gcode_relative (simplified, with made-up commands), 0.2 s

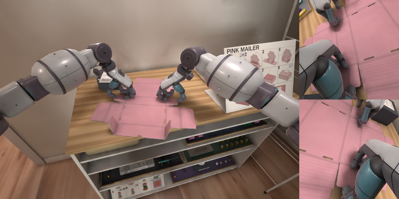R 797 -117 9, -9 -22 -97, 34 91 -24, 30, tips 23 21 136, 25 89 134, 9 53 90. L 823 156 9, -4 24 -97, -14 96 24, 29, tips 23 -22 136, 25 -89 134, 8 -54 89. Base. Head 0 41. Camera 229 0 512, 76 0 -65, 0 -100 0

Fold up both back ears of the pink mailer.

T1 G91 G1 X1.2 Y8.9 Z14.6 A5.8 B-2.3 C-0.1 S14.2
T1 M100 (thumb) -0.3 -1.5 -0.4
T1 M100 (index) -0.4 2.3 0.1
T1 M100 (middle) 0.0 1.1 1.2
T2 G91 G1 X-0.6 Y-9.8 Z15.1 A-6.3 B-0.8 C0.5 S14.4
T2 M100 (thumb) -0.3 1.5 -0.3
T2 M100 (index) -0.1 -1.8 0.4
T2 M100 (middle) 0.0 -0.6 0.5
